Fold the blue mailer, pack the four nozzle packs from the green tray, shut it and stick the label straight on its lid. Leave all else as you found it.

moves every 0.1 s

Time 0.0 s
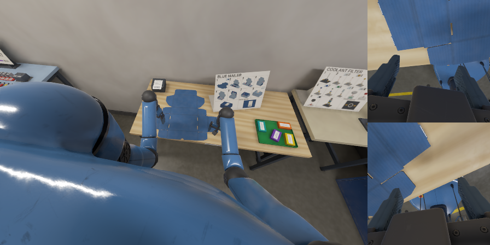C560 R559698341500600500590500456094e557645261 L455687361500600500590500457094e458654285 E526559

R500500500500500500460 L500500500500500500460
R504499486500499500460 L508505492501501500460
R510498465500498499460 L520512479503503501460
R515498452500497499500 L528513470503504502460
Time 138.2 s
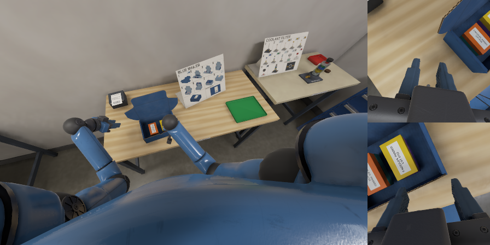C560 R484682339497594535600500509074e540654266 L399669339525582551587504451030e431652253 E490560

hold
hold
hold
hold
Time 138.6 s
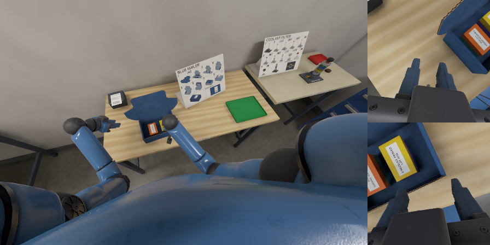C560 R484682339497594535600500509074e539654265 L399668339525582551587504451030e430652252 E490560

hold
hold
R507493516504485502500 L505492509504513499500
R512485531507471505500 L509484517509527499500
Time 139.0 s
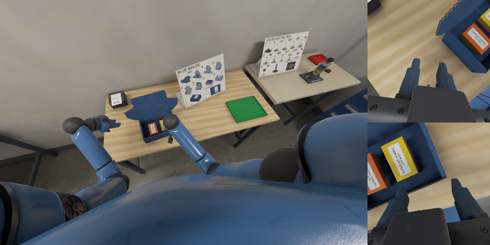C560 R485681342492593537598501518074e540654265 L400667341530581551583504444030e429651254 E490560

R514483536508467506500 L510481520510531499500
R514483536509466506500 L510481519510531498500
R513483534509466505500 L510481518510530498500
R512482533509466505500 L509483516510528499500
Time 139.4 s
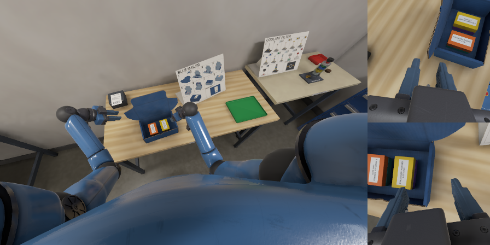C561 R490674355468587537580504560074e544653269 L403660348552573544553513416030e419645266 E490560

R512482532509466505500 L505489510506517499500
R511483530509466505500 L501496503502505499500
R508483528508466505500
R506483527508466505500 L500499499500500500500
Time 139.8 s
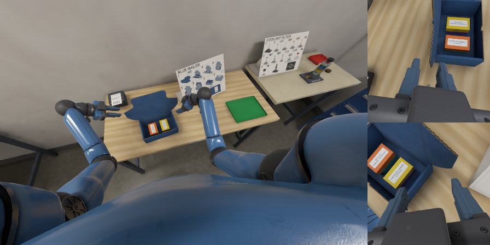C561 R495667369444579525539498592074e545649285 L405656352562569537534519408030e416642270 E490560

R502483525508466506500
R499484524508467506500
R497484523509467505500
R496485520508468505500
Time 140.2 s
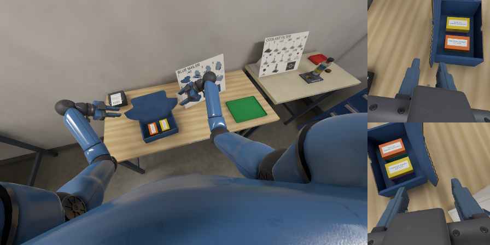C561 R495659382430571497482486597074e546637307 L405656352562569537534519408030e416641271 E490560

R497490511505481503500
R499496503502494501500
hold
hold
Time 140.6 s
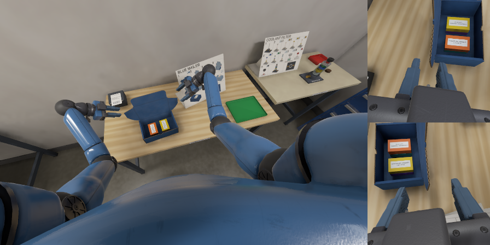C561 R494656385429569487465481592074e545630314 L405656352562569537534519408030e416641271 E490560

hold
hold
R499501500 L500501501
hold
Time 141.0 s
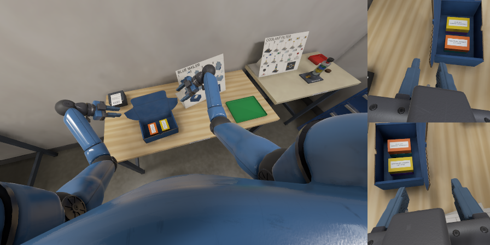C561 R494656385429569488465481592074e545631314 L405656352562569537534519408030e416641271 E490560

L499500500
hold
hold
hold
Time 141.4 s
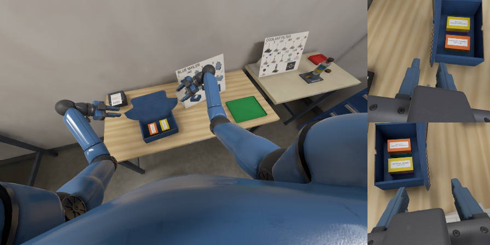C560 R494656385429569488465481592074e545631314 L405656352562569537534519408030e416641271 E490560

R492509497495500498460 L509508503495500498500
R484517495489500496460 L517517506489500496500
R482519495487500495460 L520520507487500496500
R483517496488500495460 L518518507488499496500
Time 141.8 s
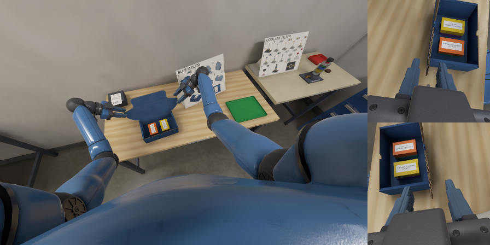C561 R488664383433571477465498594048e542627317 L412663354566571527535503406030e418640274 E490560

R490510497493500497500 L511510504493500498500
R497503498 L504502501498500500500
hold
L500499498
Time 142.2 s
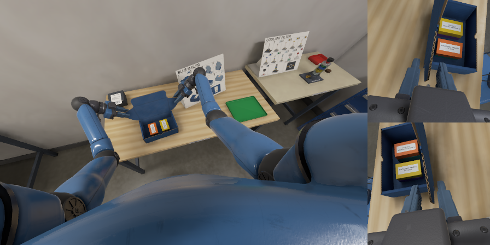C560 R486665382434571474465502593030e540624319 L414665355566571524535498407030e418639276 E490560

hold
hold
hold
R500499500500500500470 L500500500500500500470
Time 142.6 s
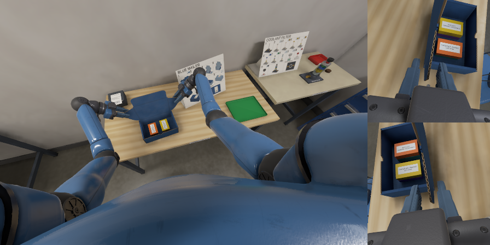C561 R486665382434571474465502594030e540625319 L414665355566571524535498407030e418640275 E490560

hold
hold
hold
R500500500
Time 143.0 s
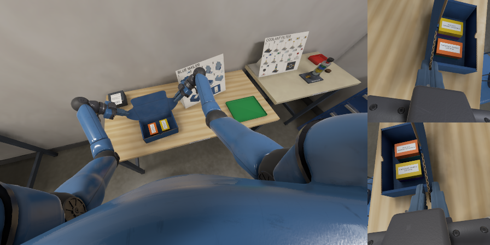C560 R486665382434571474465502594013e540625319 L414665355566571524536499407003e418640276 E490560

hold
hold
hold
R501500497500506500500 L501500498500494500500
R502500493500517499500 L503500494500483500500
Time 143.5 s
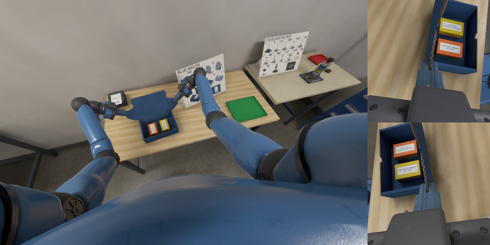C561 R486665382434571475466501594002e540627317 L414665355566571525537499407002e419641274 E490560

R502500489500525499500 L506500491500475500500
R501500487500528499500 L507500490500472500500
R500500487500528499500 L508500491500471500500
R498500488500528499500 L509500493500471500500
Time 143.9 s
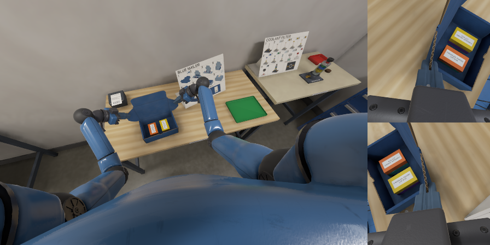C560 R487665378430571506509501600002e543642298 L417665351549571550572499431002e429650259 E490560

R497500489499528499500 L509500494499472500500
R495500490499528499500 L510500495499472500500
R494501490500527499500 L510500496500472500500
R494501490500527499500 L511500497500472500500
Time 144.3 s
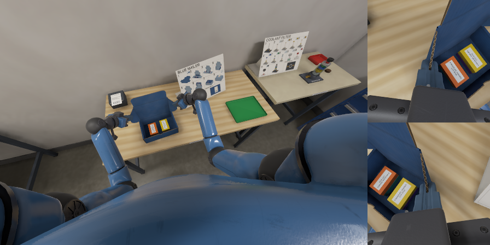C560 R485665373439572535551501586002e543650281 L421665349522572566595499469002e441655244 E490560

R493501491500528500500 L511500498500472500500
R492501491500528500500 L511500499500473500500
R491502491501527500500 L511501499501473500500
R492503490503526502500 L512503498504473501500
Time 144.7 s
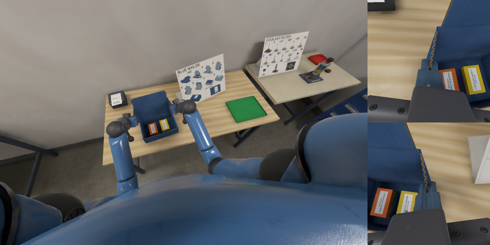C560 R482665369460571559583500556002e542653270 L426665348491571570599500512002e446656235 E490560

R494506487508524505500 L512506494509476502500
R497510483513521507500 L512509489515480503500
R500513481517515509500 L510512486519485504500
R504515482519507509500 L508514484520492505500
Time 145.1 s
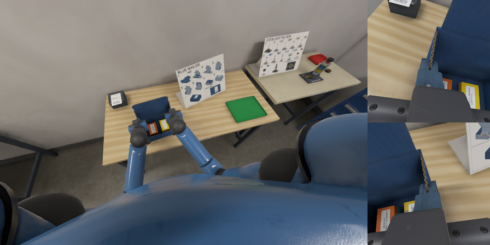C561 R481668363475556579596501529002e548655257 L431668344466555576591499541002e445655220 E490560

R505516484519503508500 L506515485519496506500
R505515487517500506500 L504514487516499506500
R505514490514498504500 L502513489513501506500
R505513491513498503500 L501513490511502506500
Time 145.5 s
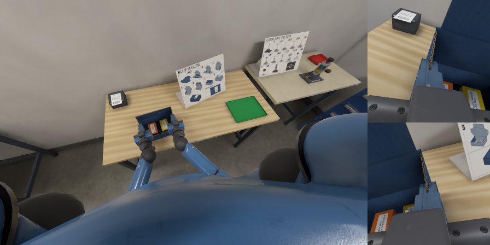C561 R483674357472523593596505528002e558655247 L434674338459523588590495543002e442652208 E490560

R504511492509498502500 L501511491508502505500
R502507494504499501500 L501506494504501502500
hold
hold
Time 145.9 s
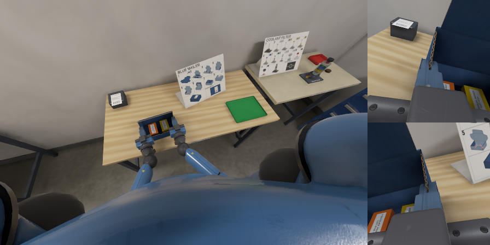C561 R484676355470513595595505530002e559655246 L434677336460513591591496540002e441651206 E490560

R500502499499499499540
R500502499499499499540
R500502499499500499540
R500502499499500499540
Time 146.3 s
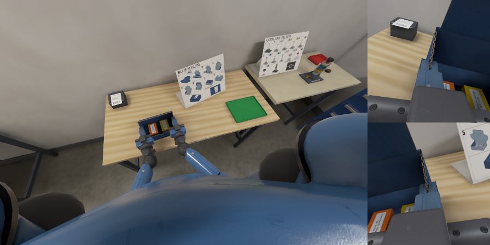C561 R484676355470513594595504530002e559655246 L434677336460513591591496540002e441651206 E490560

R500502499499500500540
R500501500499500500540
R500500500499500500527
hold
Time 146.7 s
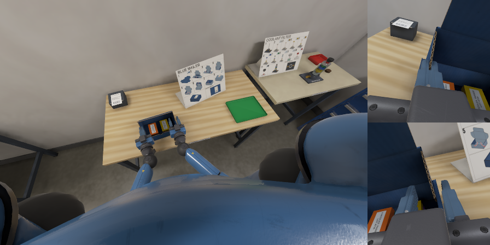C560 R484677354470514594595505530042e560655246 L434676336461513591591496540002e441651206 E490560

hold
hold
R501500499500500499500
R507495487500497495500
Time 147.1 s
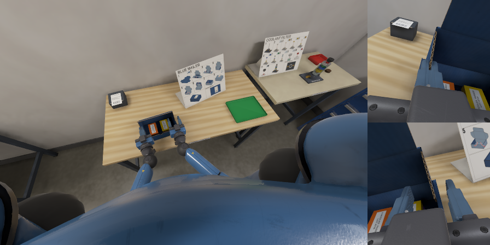C560 R484677354470514594595504530056e560655246 L434676336461513591591496540002e441651206 E490560

R514489473500493491500
R515487478499492488500
R511487493499492487500
R507488502499492487500
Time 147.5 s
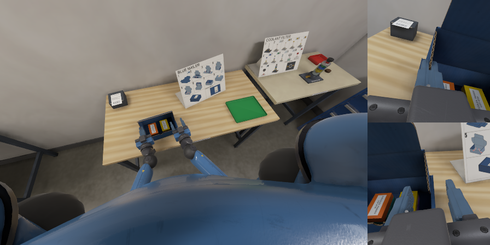C560 R489673347463520591592491539056e567653237 L434677336460513591591496540002e441651206 E490560

R506488503499492487500 L499502500
R507488503498491486500
R507488504498491484500
R506486506499490484500
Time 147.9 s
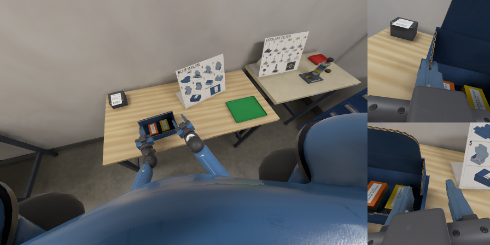C560 R493666348457532584580471552056e566653235 L434677336461513591591496540002e441651206 E490560

R506486506498490484500
R508483507497488479500
R509479509497484474500
R505477511497482471500
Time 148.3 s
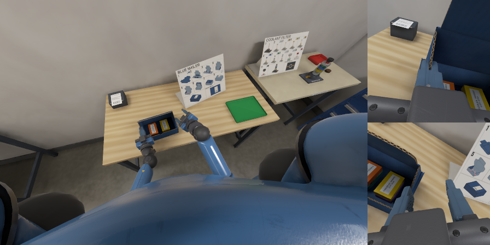C560 R496659351454550574556451567056e559655241 L434677336460513591591496540002e441651206 E490560

R499477512497482470500
R490478513497482470500
R481480514496482469500
R473481513496483470500
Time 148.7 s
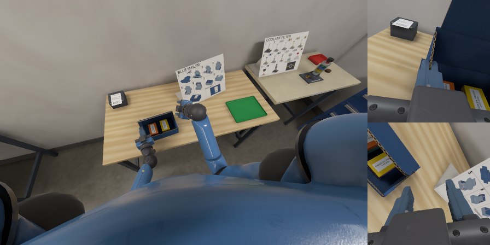C560 R493650356462569561515439578056e545654266 L434676336460513591591496540002e441651206 E490560

R467481511496484472500
R461486503495487477500
R453490494495491485500
R447498485495495493500
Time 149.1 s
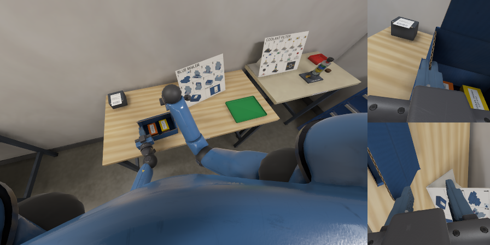C560 R478643359480585549473447581056e525645284 L434677336460514590591495541002e440651206 E490560

R453502482496499497500
R471507482495500498500
R493511484493500498500
R506516485493500499500
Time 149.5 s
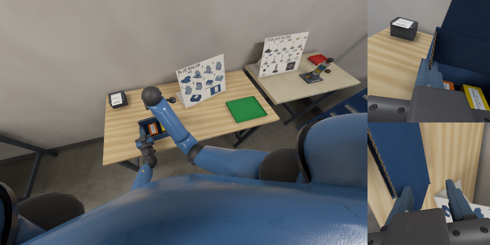C560 R463646350486590540468457584056e518642285 L435677336461513591591496540002e441651206 E490560

R508521484494500499500
R506527487494500498500
R504531491492500497500
R502532498491500496500
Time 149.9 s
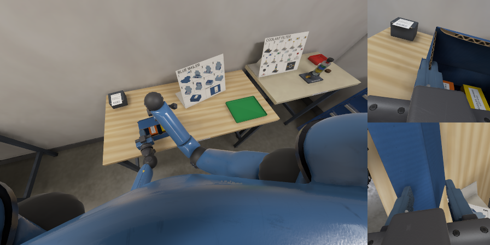C560 R465656345488594531467467588055e521645282 L434677336460513591591496540002e441651206 E490560

R500530503491500496500
R500521504494500498500
R501510502
hold
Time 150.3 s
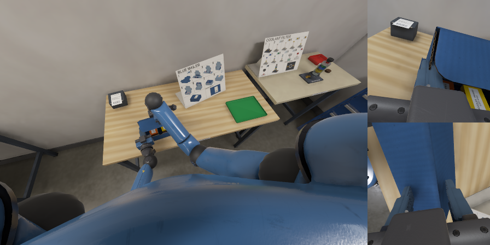C560 R464664346491597522466476591056e520644283 L434677336460513591591496540002e441651206 E490560

hold
L500500501498500500534
hold
hold
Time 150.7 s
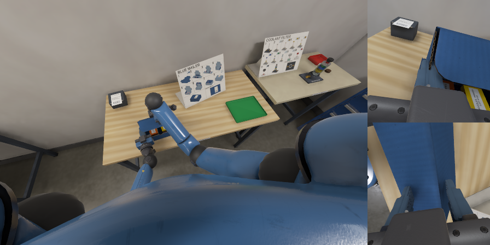C560 R464664346491597523466476591056e520644283 L434677336460513591591496540002e441651206 E490560

hold
hold
hold
L500501499
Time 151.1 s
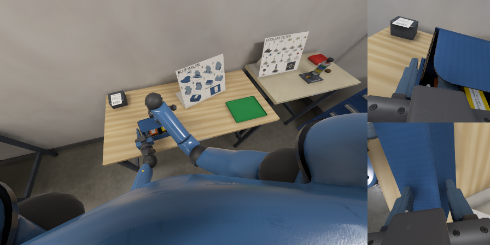C560 R464664345491597522466476591056e520644283 L434677336460514591591496540036e441651206 E490560

L502499485499502502500
L504496466499506504500
L494494457500503502500
L479495458501497497500
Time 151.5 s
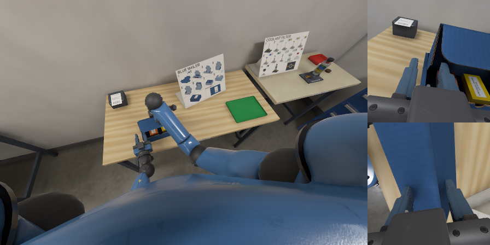C561 R464664345491597522466476591056e520644283 L435676326464514592593500536036e438646194 E490560

R499506505497500498500 L468497474503494488500
R498513510491500496500 L462499493504491479500
R497513512491500497500 L464501510504491476500
R497510512494500498500 L471502523504493479500
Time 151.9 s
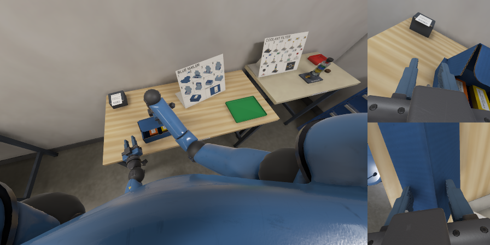C560 R463667348495599514465485593057e517640289 L420675317458519589586477545036e451644190 E490560

R498509509497500499500 L475501529504494481500
R500510502504500501500 L477501532504494480500
R503512495511500504500 L477502534504494479500
R504514491515500506500 L477502537504494479500
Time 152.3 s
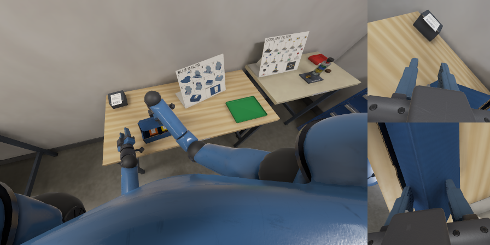C560 R463671348494599516465483592056e519642286 L408676332457527586567446551036e455651205 E490560

R504515492516500506500 L476502539504493478500
R504516493517500506500 L475503541504493477500
R503516494516500506500 L475503542504494478500
R503517495515500506500 L475502542504494478500
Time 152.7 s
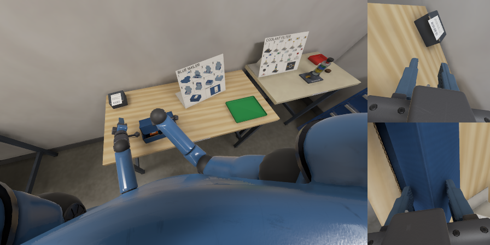C560 R465677345487592537468461586057e530650272 L398676348459535584543426552036e449655227 E490560

R503517496515500506500 L476502542504493478500
R504515494506500502500 L476502542504493478500
R504512492492500497500 L476502542504494478500
R504510492485500494500 L475502542504494478500
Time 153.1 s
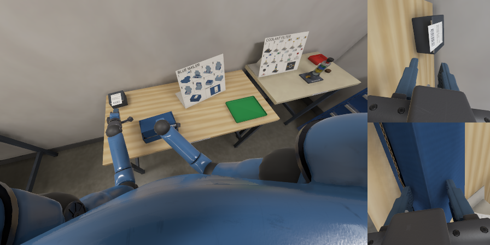C560 R466683341483588545470452582057e535653266 L385677369465543583506412548036e439654248 E490560

R503508494483500493500 L476502541504493478500
R503508495482500493500 L484501528503495485500
R502508495482500493500 L494499511
R502508496484500494500 L500499500500500499500
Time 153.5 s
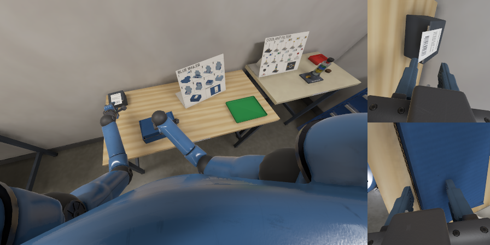C561 R467687339493598520466478591056e529649274 L378678381469547583483412544036e432650261 E490560

R502508497486500495500
R502508498489500496500
R501507499493500497500
R500506500
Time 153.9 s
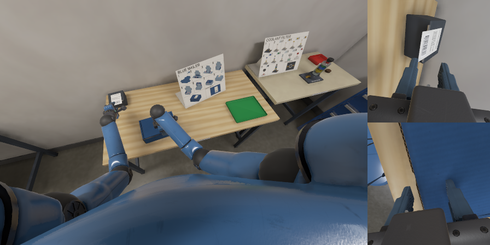C560 R467689338498600505465495593056e524646280 L378678381469547583483412544036e432650261 E490560

hold
R501488503501505501500
R503470507503512502500 L500500500
R505469514503521504500
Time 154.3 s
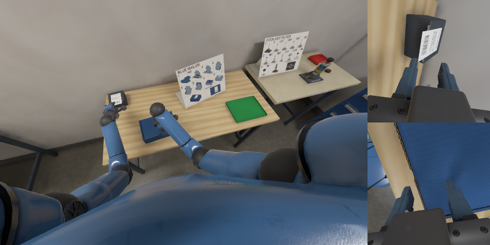C560 R468684339498600506473494596056e524646281 L378678381469547583483412544036e432650261 E490560

R507482519502531505500
R508492522501536506500
R508497523501537506500
R508498523501537505500
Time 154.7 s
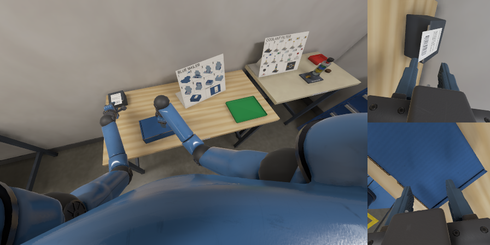C561 R471679349493599510525492596056e525645285 L378678381469547583483412544036e432650261 E490560

R508498523501537505500
R509499523501537506500
R509499522501536506500
R509498522501536506500
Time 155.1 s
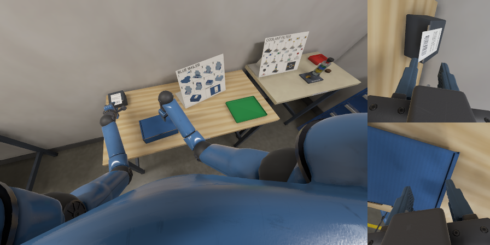C560 R475679358492599515569495572056e526643288 L378678381469547583483412544036e432650261 E490560

R509498522501536506500
R507499516501526504500
hold
hold
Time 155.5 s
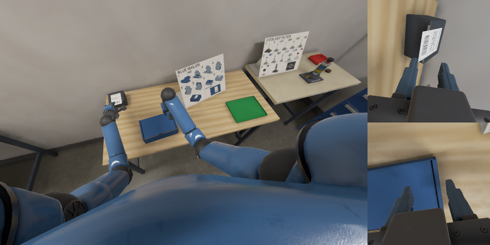C561 R478679366493598519594500535056e526642291 L378678381469547583483412544036e432650261 E490560

R500499499500500500500
hold
L500500500
L498510508501500501500
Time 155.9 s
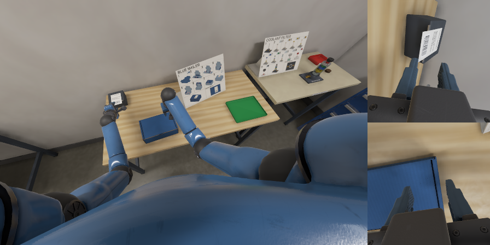C560 R478678366493598519594500535056e526642291 L378679382469547583484412544036e432650261 E490560

L494522518504499502500
L491525523505499502500
L491521523503500501500
L491512522502500501500
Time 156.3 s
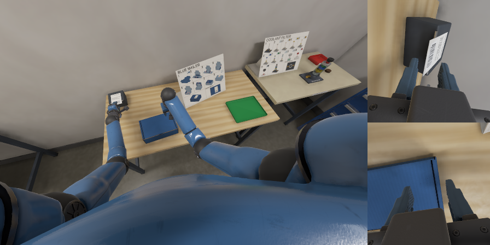C561 R478678366493598519594500535056e526642291 L375688391468542585485409539036e428645271 E490560

L492504521
L495500513
L498499504
L500500500
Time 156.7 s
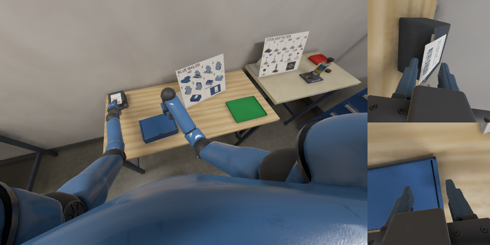C561 R478678366493598519594500535056e526642291 L372689397467541585486409538036e425640278 E490560

hold
L500500500500500500464
hold
hold
